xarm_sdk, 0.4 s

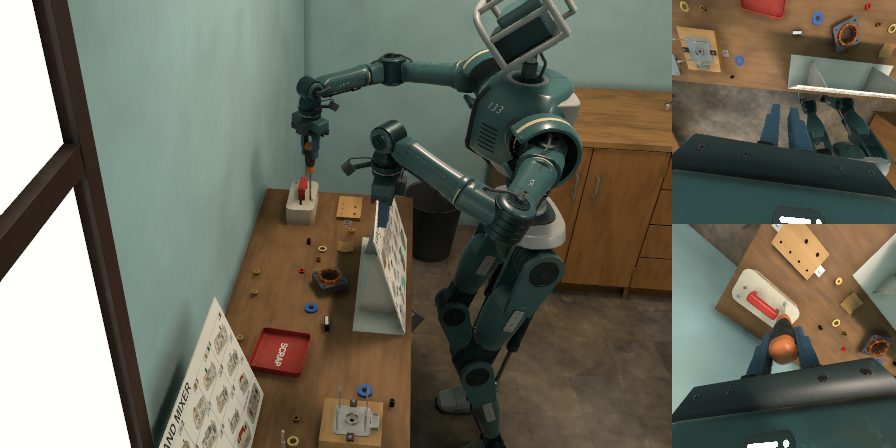R 554 -274 235, 0 -2 -100, -68 74 -2, 29. L 428 298 371, 0 0 -100, -32 -95 0, 13. Base. Camera 684 1620 1275, -9 -82 -56, -99 10 2
right.set_servo_cartesian([554.3, -273.7, 235.1, -179.0, -0.8, -137.5])
right.set_gripper_position(227)
left.set_servo_cartesian([427.8, 298.1, 371.4, -180.0, 0.0, -18.5])
left.set_gripper_position(98)
base.move(0.0, 0.0, 0.0)

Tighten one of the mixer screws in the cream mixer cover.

right.set_servo_cartesian([554.1, -276.5, 228.9, -179.0, 0.0, -192.4])
right.set_gripper_position(0)
left.set_servo_cartesian([428.5, 297.9, 371.3, -180.0, 0.0, -18.5])
